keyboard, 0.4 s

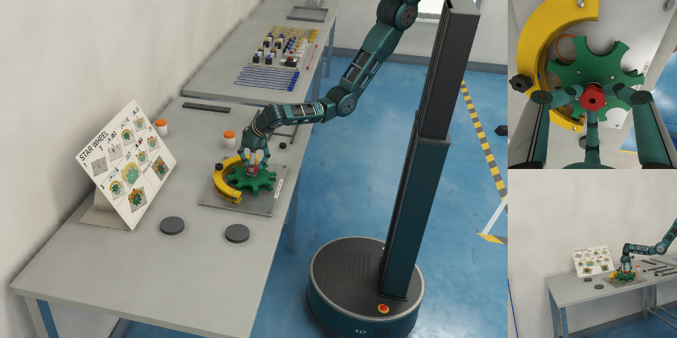R 15 967 1449, -6 100 -2, 81 3 -59, 36, tips 0 -26 152, 23 13 152, -23 13 151. Base. Camera 1053, 1 56 83, 100 -2 0

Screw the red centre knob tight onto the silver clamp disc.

> d5 s4 i1 l3 thumb 0 -20 8 index 25 14 13 middle -24 12 12
